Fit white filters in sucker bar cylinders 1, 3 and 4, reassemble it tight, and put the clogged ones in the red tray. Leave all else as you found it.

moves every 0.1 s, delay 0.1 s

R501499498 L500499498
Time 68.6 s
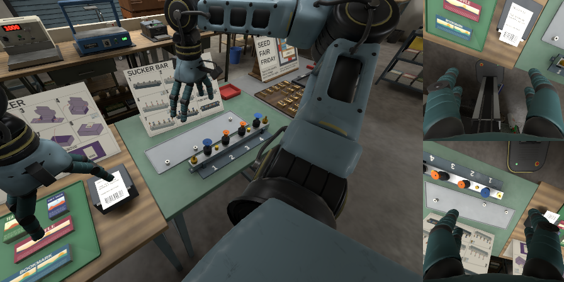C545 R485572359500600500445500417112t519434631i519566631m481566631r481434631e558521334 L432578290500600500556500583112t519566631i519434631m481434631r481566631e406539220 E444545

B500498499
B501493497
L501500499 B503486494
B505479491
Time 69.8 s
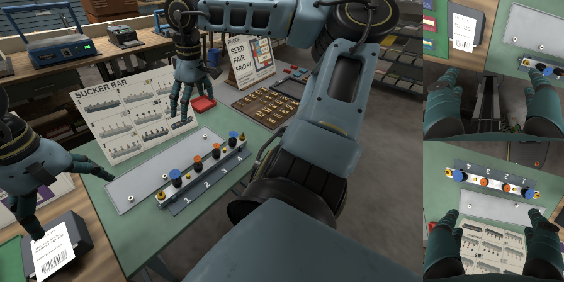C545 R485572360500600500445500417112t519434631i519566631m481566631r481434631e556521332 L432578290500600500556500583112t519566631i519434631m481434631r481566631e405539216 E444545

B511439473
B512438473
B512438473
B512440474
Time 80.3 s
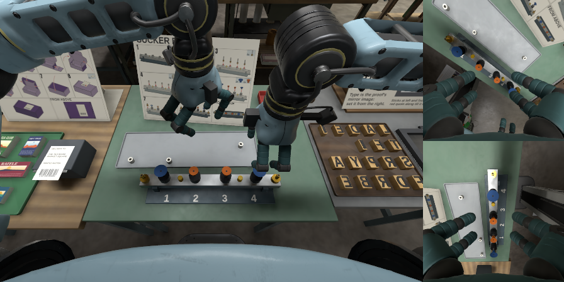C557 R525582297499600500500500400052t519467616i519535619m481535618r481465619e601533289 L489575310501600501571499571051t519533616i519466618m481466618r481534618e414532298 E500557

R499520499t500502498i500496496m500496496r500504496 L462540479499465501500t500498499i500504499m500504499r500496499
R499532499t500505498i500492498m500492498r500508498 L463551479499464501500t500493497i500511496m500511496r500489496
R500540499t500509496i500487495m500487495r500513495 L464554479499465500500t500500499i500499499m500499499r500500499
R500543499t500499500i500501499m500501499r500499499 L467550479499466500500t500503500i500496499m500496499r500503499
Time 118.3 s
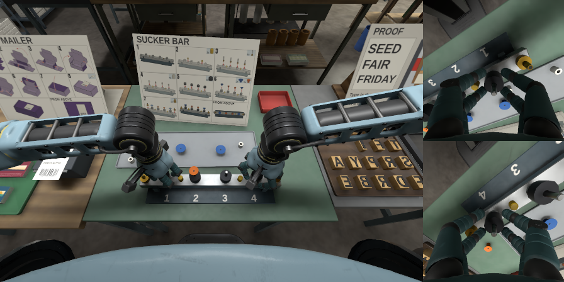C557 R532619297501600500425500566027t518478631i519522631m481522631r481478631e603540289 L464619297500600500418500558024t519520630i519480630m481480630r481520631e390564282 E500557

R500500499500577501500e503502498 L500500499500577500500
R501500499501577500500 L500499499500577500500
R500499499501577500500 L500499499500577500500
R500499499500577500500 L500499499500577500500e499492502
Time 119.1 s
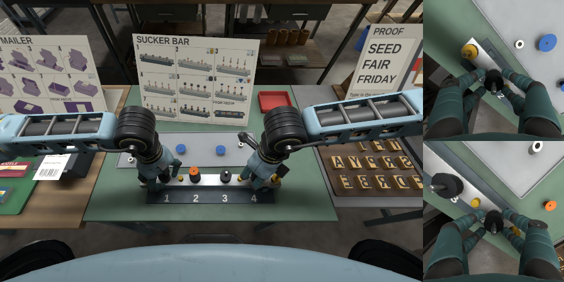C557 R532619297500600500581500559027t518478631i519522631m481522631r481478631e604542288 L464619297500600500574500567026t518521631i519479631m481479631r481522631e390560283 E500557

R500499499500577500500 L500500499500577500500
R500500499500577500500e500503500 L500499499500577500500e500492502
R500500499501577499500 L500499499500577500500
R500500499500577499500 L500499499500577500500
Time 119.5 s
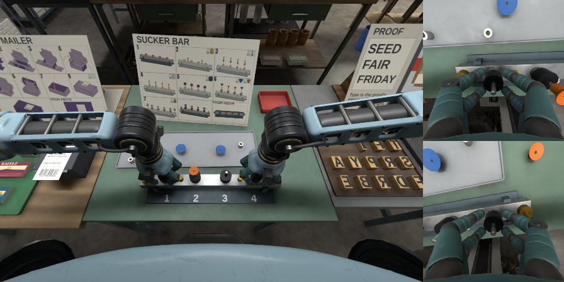C557 R532619297499600500596500473027t518478631i519522631m481522631r481478631e605544288 L464620297500600500599500484026t518521631i519479631m481479631r481522631e390558283 E500557

R500499499500577500500 L500499499500577500500
R500499499500577500500t500504500i500496500m500495500r500506499e502505499 L500500499500577500500t500496500i500504500m500505500r500494499
R500499499500577500500 L500500499500577500500
R500500499500577500500t500504500i500496500e500502500 L500499499499577500500i500505500m500505500
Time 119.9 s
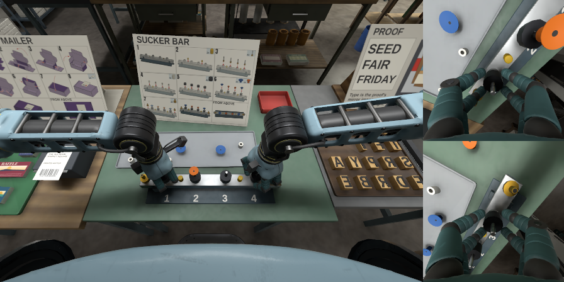C557 R532619297500600500529500404022t518481631i519519631m481519631r481482631e605546288 L464620297500600500539500408021t518518631i519481631m481482631r481519631e390556284 E500557

R500500499500577500500t500504500i500496500m500495500r500505500 L500499499499577500500t500496500i500505500m500505500r500495500
R500500499500577500500t500504500i500496500m500495500 L500500499499577500500t500496500i500504500r500496500e501492502
R500500499500577500500t500504500i500496500r500499500 L500500499500577500500t501500500i500502500m500502500r500499500
R501500498500550500500t500501499i500498499m500497499r500503499 L501500499500550500500t500498499i500506498m500506498r500495498
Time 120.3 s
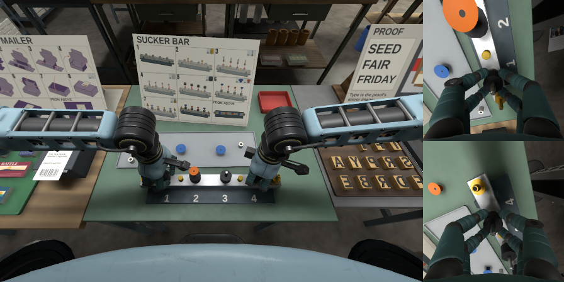C557 R532619297500600500453500412015t518484631i519516631m481515631r481485631e606546287 L464620297500600500462500407014t518515631i519484631m481485631r481515631e390555284 E500557

R501500498500502500500t500504498i500492497m500492497r500509497 L501499499500503500500t500495497i500513494m500512494r500489495
R500499498500459500500t500508496i500487494m500486493r500516493e498497501 L500499499500459500500t500492496i500515493m500515493r500486493
R500499499500434500500t500507497i500489495m500487494r500514494 L500499498500434500500m500513494r500488495
R500499498500426500500t500507498i500489496m500487494r500514494 L500498498501425500500t500493498i500513495m500513495r500487495
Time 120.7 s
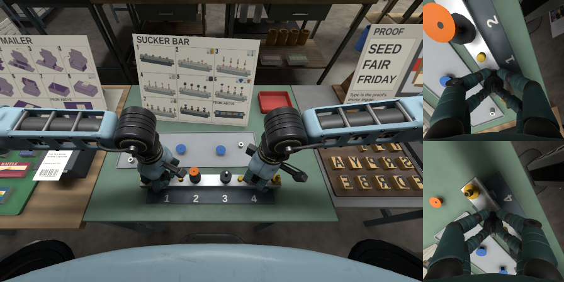C557 R532619297500600500451500413009t519487629i519512629m481513630r481487630e606547287 L464620297500600500460500408009t519513629i519488629m481489630r481512629e390554284 E500557

R500498498500423500500i500490496e498493501 L500498498501423500500e500504499
R500498498500423500500 L500498498500423500500
R500498499500423500500r500514494 L500498498500423500500m500513494
R500499498500423500500 L500498498500423500500
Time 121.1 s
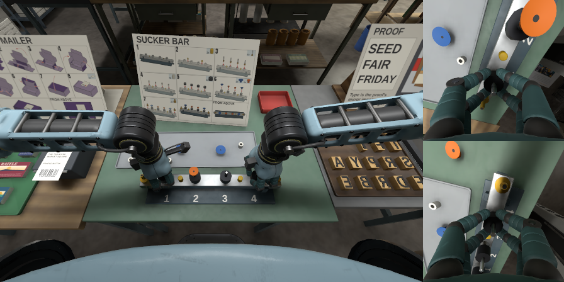C557 R532619297500600500537500407008t519487630i519511629m481512630r481487630e605545287 L464620297500600500546500411007t519512629i519488630m481489630r481512630e390556284 E500557

R500499498500423500500e498494501 L500498498501423500500e500503499
R500498498501423500500 L500499498501423500500
R500498498500423500500 L500498498501423500500
R500499498500423500500 L500498498500422500500
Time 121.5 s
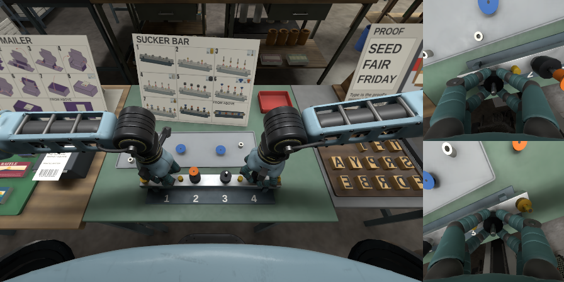C557 R532619297500600500598500482008t519487630i519512629m481512630r481487630e605543288 L464619297500600500600500492007t519512629i519488630m481489630r481511630e389558283 E500557

R500499498500422500500e499495501 L500498498500422500500e501504500
R500498498500422500500 L500499499500423500500
R500498498500423500500 L501498499501423500500
R500499498499423500500 L500498499501423500500
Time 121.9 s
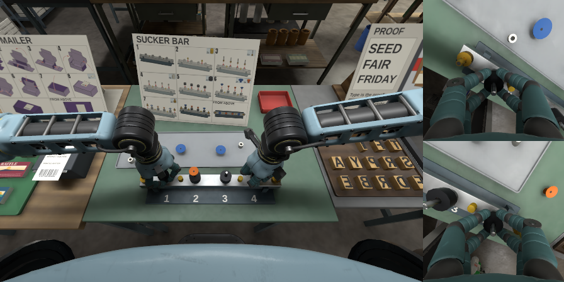C557 R532619297500600500582500557008t519488630i519512629m481512630r481487630e604542288 L464619297500600499576500565007t519512629i519489630m481489630r481512630e389559282 E500557

R500499498499423500500e498495501 L500498499500423500500
R500499498499423500500i500488495 L500499499500423500500
R500498498500423500500 L500499499500423500500e501503500
R500499498500423500500 L500498499500423500500
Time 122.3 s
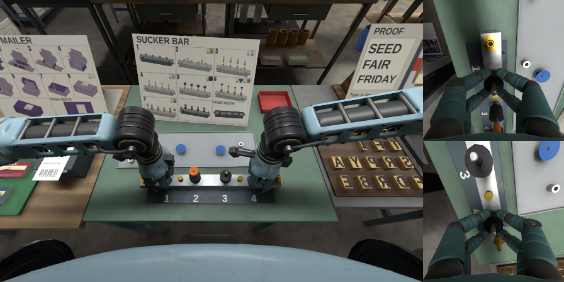C557 R531619297500600500507500600008t519488630i519512630m481513630r481488630e604541288 L464619297500600500497500600007t519512629i519489630m481489630r481512630e389561282 E500557

R500499498500423500500 L500498499500423500500
R500499498500423500500t500502499i500494498m500493498r500507498e500496500 L500499499500423500500t500497499i500506497m500506497r500493497
R500499498500423500500t500499500i500501500m500499500r500501500 L500498498500423500500t500499500i500499500m500499500r500499500
R500499498500436500500t500498500i500502500m500502500r500498500 L500499498500436500500t500502500i500498500m500498500r500502500
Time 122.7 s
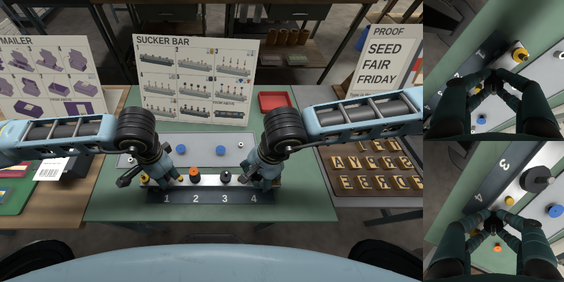C557 R531619297500600500426500568009t519488630i519513630m481513630r481487630e604541288 L464619297500600500420500560008t519512629i519488630m481489630r481512630e390563282 E500557

R500499498500460500500t500496500i500504500m500504500r500496500 L500499498500460500500t500504500i500496500m500496500r500504500
Rt500494500i500506500m500506499r500494499 L500499498t500507500i500493500m500493500r500507500
Rt499493501i500507501m500507500r500494500 Lt499509501i500492500m500491500r500509500
Ri500505501m500507500 Lt499506502i500493501m500492501r500509501
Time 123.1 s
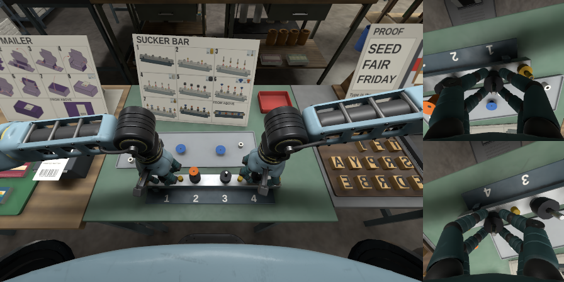C557 R531619297499600500404500528021t519481630i519519630m481519630r481481630e604540288 L464619297500600500402500518021t519519630i519482630m481482630r481518630e390565282 E500557

Rm500503501 Lt499503501i500497501m500496501r500505501
R500500500500504499500 L500500500500504500500m500499501r500501501
R500499499500525500500 L500500500500525500500e499496501
R500499499500549500500 L500499499500548500500
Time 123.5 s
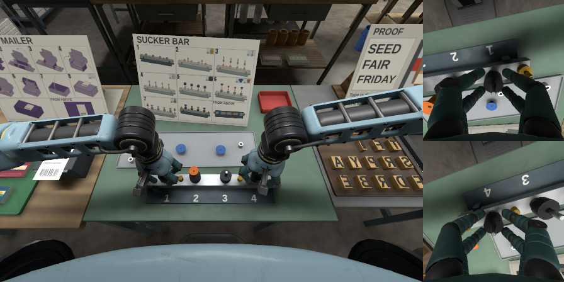C557 R532619297500600500406500535026t518479631i519521631m481522631r481479631e604540289 L464619297500600500403500525027t518522631i519478631m481478631r481523631e390565282 E500557

R500499499500567500500e500501500 L500499499500566500500r500499500
R500500499500574500500 L500499498500574500500
R500500499500576500500 L500500499500577500500
R500500499500577500500e501502499 L500500499500577500500e501492502
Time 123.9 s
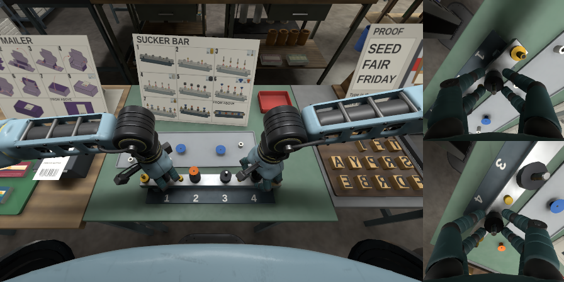C557 R531619297500600500450500587026t518479631i519521631m481522631r481479631e604540289 L464619297500600500441500581027t518522631i519478631m481478631r481522631e390563282 E500557

R501500499500577500500 L500500499500577500500
R501499499501577500500 L500499499500577500500
R500499499501577500500 L500499499500577500500
R500499499501577500500e500503500 L500499499500577500500
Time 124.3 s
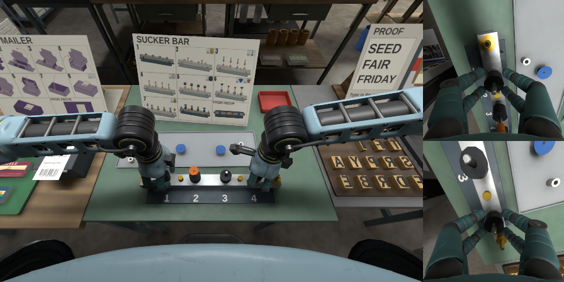C557 R532619297500600500537500593026t518479631i519521631m481522631r481479631e604541288 L464619297500600500527500596027t518522631i519478631m481478631r481522631e389561282 E500557

R500500499500577500500 L500500499500577500500
R500500499500577500500 L500500499500577500500e501491503
R500500499500577500500 L500499499500577500500
R500500499500577500500e500502500 L500499499500577500500
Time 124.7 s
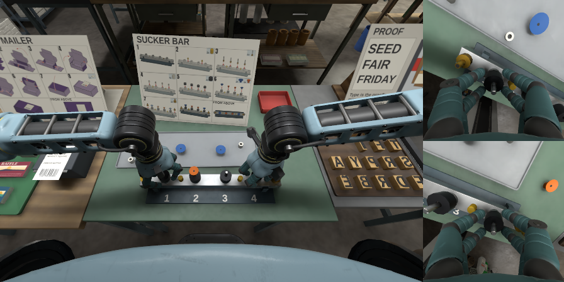C557 R532619297500600500596500529026t518479631i519521631m481522631r481479631e605543288 L464619297500600499592500539027t518522631i519478631m481478631r481522631e390559283 E500557

R500499499500577500500 L500499499500577500500
R500499498500577500500 L500500499500577500500
R500499498500577500500 L500500499500577500500
R500500499500577499500t500504500i500496500m500495500r500504500e500503501 L500500499500577500500t500496500i500505500m500505500r500495500
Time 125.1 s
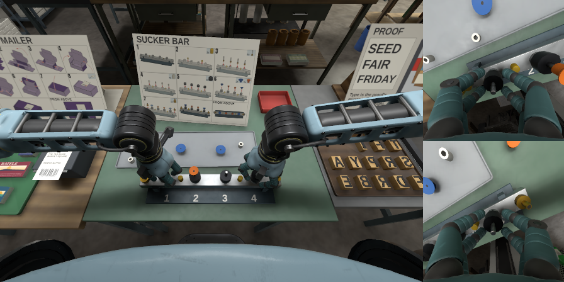C557 R532619297500600500582500443026t518479631i519521631m481522631r481479631e605544288 L464619297500600500588500452027t518522631i519478631m481478631r481522631e390557284 E500557

R500500499500577499500 L500499499500577500500
R500500499500577500500t500504500i500496500m500495500 L500499499500577500500t500496500i500505500m500506500r500495500
R500500499500577500500t500504500i500496500m500495500r500504500e499503500 L500499499499577500500t500496500i500505500m500506500r500494500
R500500499500577500500t500504500i500496500m500496500r500504500 L500500499499577500500t500496500i500504500e502494502
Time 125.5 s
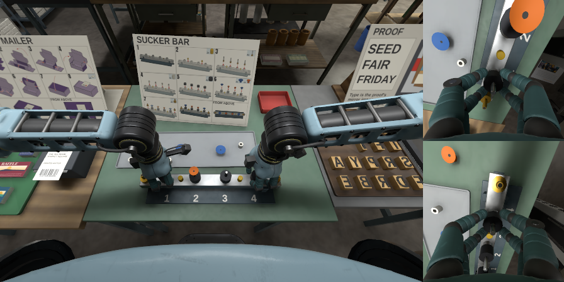C557 R532619297500600500507500400019t518483631i519518631m481517631r481482631e605546288 L464619297500600500517500401019t518518631i519483631m481483631r481517631e390556284 E500557

R500499499500577500500t500499500i500496500 L500500499500577500500t501500500i500502499m500502499r500498499
R500499499500568500500t500501499i500497499m500497499r500503499 L500499499500569500500t500498499i500506498m500506498r500495498
R500499498500527500500t500506498i500492497m500491496r500508497 L500499499500527500500t500494497i500512495m500511495r500489495
R501500498500479500500t500511496i500486494m500484493r500514494 L501499498500479500500t500491496i500516493m500515493r500485493
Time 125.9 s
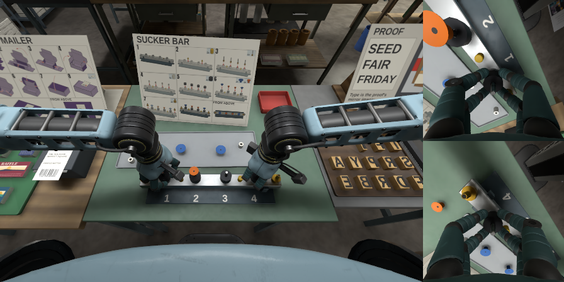C557 R532619297500600500430500428014t518484631i519514631m481514631r481485631e606546287 L464619297500600500438500421014t519515630i519485631m481487631r481513630e390554284 E500557

R501500498500444500500t500509497i500488495m500487495r500512495e499495501 L501499498500443500500r500488495e501501501
R501499498500428500500t500508497i500489495m500487495r500513495 L501499498500428500500r500489495
R500499498500424500500i500488495 L501498498500424500500m500512495
R500499499500423500500 L501498498500423500500
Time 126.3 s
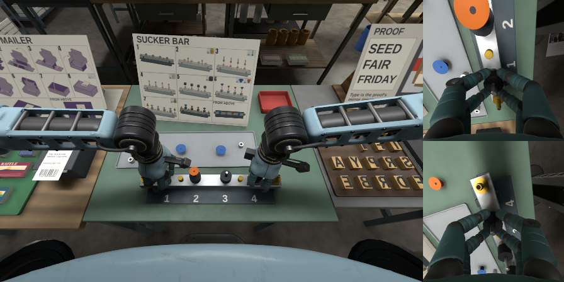C557 R532619297500600500482500402007t519488630i519511630m481510630r481487630e606546287 L464619297500600500492500400009t519513629i519488630m481489629r481511629e390554284 E500557

R500499499500423500500e498494502 L501498498501423500500
R500499499500423500500 L501498498501423500500
R500499499500423500500 L501498498501423500500
R500499499500423501500 L501498499500423500500e501504500
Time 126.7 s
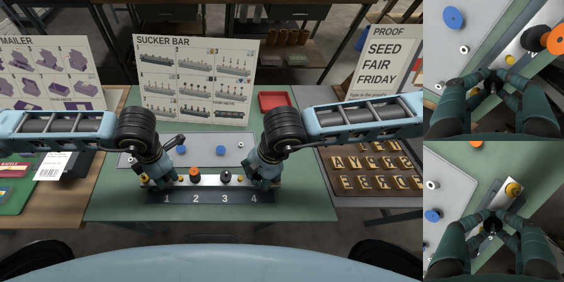C557 R532619297501600499573499432007t519488629i519511630m481510630r481488630e605544288 L464620297500600500580500440009t519512629i519488630m481489630r481511629e390557283 E500557

R500499498500423501500 L500498499500423500500
R500499498500423501500e499495500 L500498499501422500500
R500499498500423500500 L500498499501422500500
R499499498500422500500 L500498499501423500500
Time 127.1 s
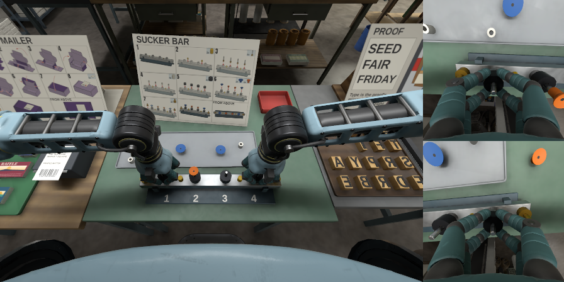C557 R532619297500600500600500504007t519488629i519511630m481510630r481488630e605544288 L464619297500600499599500515009t519512629i519488630m481490630r481511629e389558283 E500557

R499499498500422500500e499495501 L500498499500423500500e500505499
R499499498500423501500 L500498499500423500500
R500499498500423501500 L500498499500423500500
R500499498500423500500e499496500 L500498499501423500500e501503500
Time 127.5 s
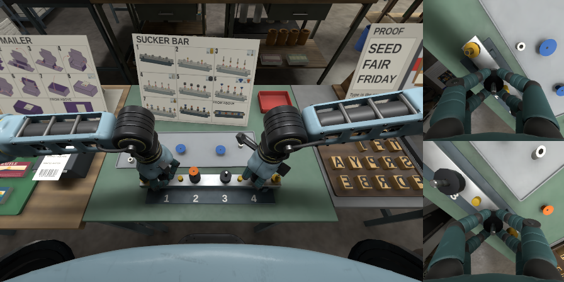C557 R532619297500600500559500581007t519489629i519512630m481510630r481488630e604542288 L464619297501600500550500586009t519512629i519488630m481490630r481511629e389560282 E500557

R500499497500423500500 L500498499500423500500
R500499497500423500500 L500498499500423500500
R500499497499423500500e498496501 L500498499500423500500
R500499497500423500500 L499498498500423500500m500511495
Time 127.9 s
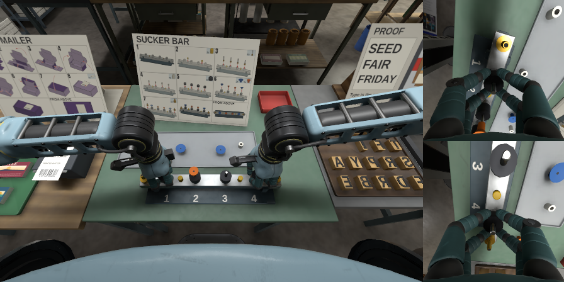C557 R532619297500600500463500593007t519489629i519512630m481510630r481488630e604541288 L465619297501600500454500589009t519512629i519488630m481490630r481511629e389562282 E500557

R500499497500423500500t499502499i500493497m500493497r500506497 L499498498500422500500t499498499i500508496m500506497r500494497
R500499497500427500500t499495501i500503500m500503500r500497500 L499498498500426500500t499504501i500498500m500496500r500504500
R500499497500447499500t499491501i500509501m500510501r500491501 L500499498500448500500t499509502i500491501m500490501r500510501
Rt499490502i500510501m500511501r500490502 L500499498500472500500t500509502i500490501m500489501r500511502
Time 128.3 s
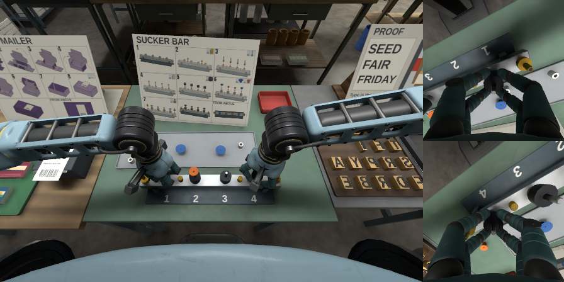C557 R531619297499600500409499542011t519486630i519513630m481513630r481487630e604540288 L464619297500600500405500532012t519515629i519487630m481487630r481512629e389564281 E500557

Rt500492501i500509501m500511501r500491501 Li500491501m500490501r500510502
Rt500497501i500504501r500495501 Lt500502501i500496501m500495501r500505501
Ri500501500m500501500r500499500 Li500499500m500499500r500501500
R500500500500500500500t500501500 Lm500501500
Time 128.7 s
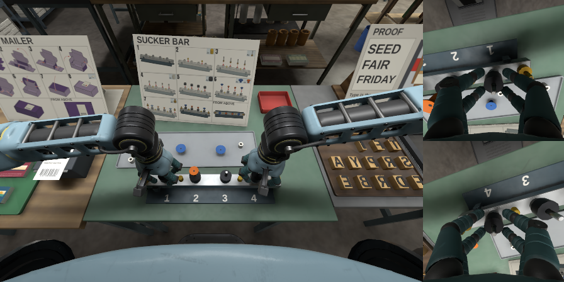C557 R532619297500600500404500528029t519478631i519522631m481524631r481478631e604540289 L464619297500600500401500517028t519522631i519478631m481477631r481522631e390565282 E500557

hold
R500499499500513500500e500498500 L500499499500513500500e500495502
R500499499500537500500m500499500 L500499499500537500500
R500499499500559500500 L500499499500559500500
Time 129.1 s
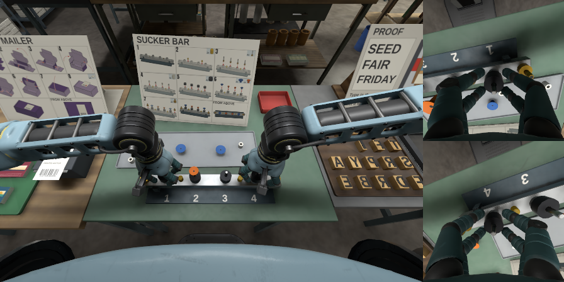C557 R532619297500600500406500535027t519478631i519522631m481522631r481478631e604540289 L465619297500600500403500525028t518522632i519478631m481478631r481522631e390564282 E500557

R500500499500571500500e501502500 L500500499500571500500
R500500499500575500500 L500500499500575500500
R501500499500576500500 L500500499500576500500
R500499499501576500500e500502500 L500499499500576500500
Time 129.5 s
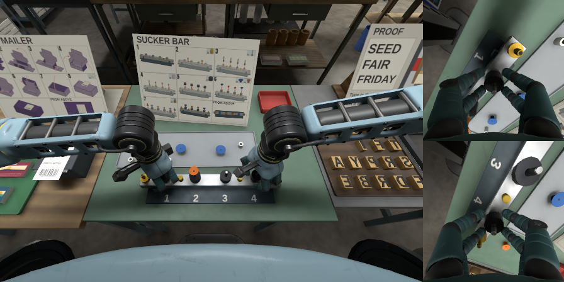C557 R531619297500600500460501592027t519478631i519522631m481522631r481478631e604540289 L465619297501600500451500587028t518522632i519478631m481478631r481522631e389562282 E500557

R500499499501576500500 L500499499500576500500
R500499499501576500500 L500499498500577500500e500493502
R500500499500577500500 L500500499501577500500
R500500499500577500500e500502500 L500499499501577500500
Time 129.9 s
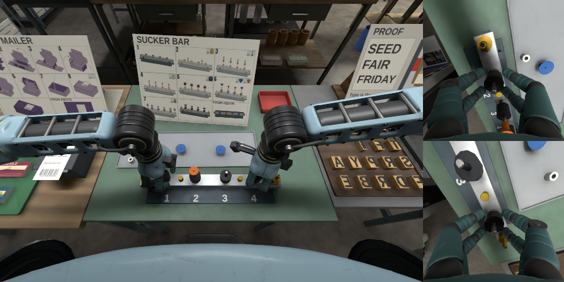C557 R532619297500600500556500583027t519478631i519522631m481522631r481478631e604542288 L465619297501600499547500588028t518522632i519478631m481478631r481522631e390560283 E500557

R500500499500577500500 L500500499500576500500
R500500499501576500500 L500499499500576500500e500492502
R500500499501576500500 L500500499500576500500
R500500498501576500500 L500499499500577500500
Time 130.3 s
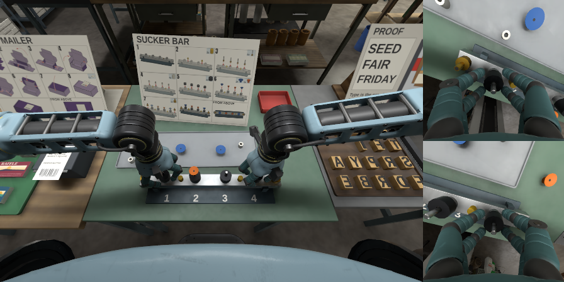C557 R532619297500600500598500520027t519478631i519522631m481522631r481478631e604542288 L464619297500600499595500530028t518522632i519478631m481478631r481522631e390559283 E500557

R500499499500577500500e500503500 L500500499500577500500
R500499499500577500500 L500499499500577500500
R500500499500577500500 L500499499500576500500
R500500499500576500500e500502500 L500499499500576500500
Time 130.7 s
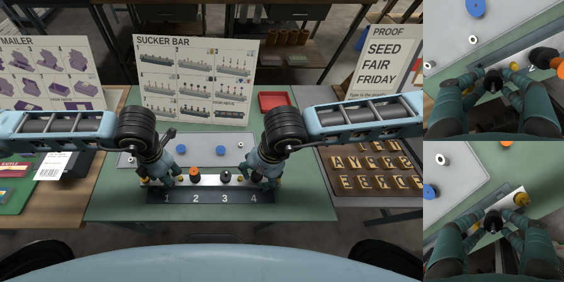C557 R531619297500600500577500436027t519478631i519522631m481522631r481478631e605544288 L464619297500600500583500444028t518522632i519478631m481478631r481522631e390557284 E500557

R500500499500576500500 L500500499500576500500
R500499499500576500500 L500500499500576500500e501492502
R500499499500576500500 L500500499500577500500
R500500499500577500500 L500499499500577500500
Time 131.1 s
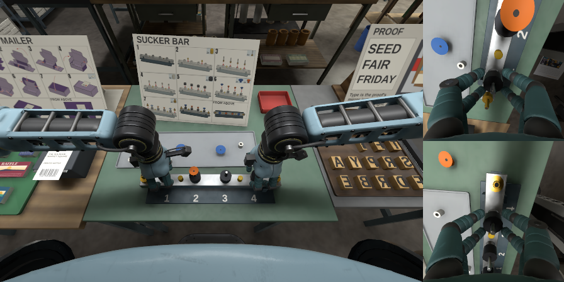C557 R531619297500600500499500400027t519478631i519522631m481522631r481478631e605545288 L464619297500600500509500400028t518522632i519478631m481478631r481522631e390555284 E500557

R501500499500577500500e499502500 L500499499500577500500
R500500499500577500500t500506500i500495500m500495500r500505500 L500499499500576500500t500494499i500505500m500505500r500495500
R500499499500576500500 L500500499500576501500
R500499499500563500500t500506500m500495500r500505500 L500500499500563501500t500494500i500505500r500495500
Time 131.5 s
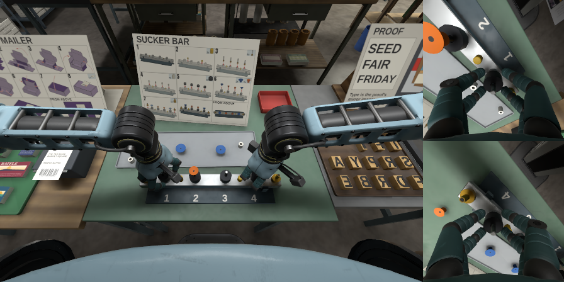C557 R532619297500600500421500438023t519481631i519520631m481520631r481480631e605546288 L464619297500600500428501431023t518519631i519480631m481480631r481520631e390553284 E500557

R500500499500539500500t500505500i500495500m500495500r500505500 L500500499500539501500t500495500i500505500m500505500r500495500
R500500499500518500500t500502500i500499500m500498500r500502500 L500500499500518500500t500499500i500501500m500501500r500499500
Rt500504498i500494498m500493498r500507498 Lt500496498i500506498m500506498r500494498
Rt500507497i500490496m500488496r500511496 L500499499t500494497i500510496m500511496r500489496
